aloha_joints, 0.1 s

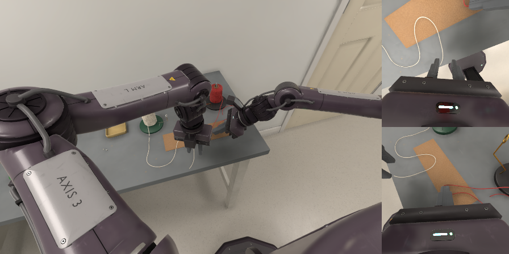R joints 65 34 -81 93 -40 -9 -112, 555 41 850, 30 64 -71, 91 -42 1, 0. L joints 107 35 -114 105 -73 10 131, 466 146 888, 0 0 -100, -46 -89 1, 30. Torso joints 685. Base. Camera 123 195 1425, 64 -8 -76, -21 -97 -7
[1.864, 0.612, -1.985, 1.829, -1.273, 0.171, 2.291, 0.27, 1.134, 0.596, -1.414, 1.617, -0.703, -0.150, -1.946, 0.00, 0.685, 0.000, 0.000, 0.000]

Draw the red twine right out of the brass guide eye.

[1.864, 0.612, -1.985, 1.829, -1.273, 0.171, 2.290, 0.27, 1.135, 0.596, -1.414, 1.614, -0.704, -0.147, -1.948, 0.01, 0.685, 0.000, 0.000, 0.000]
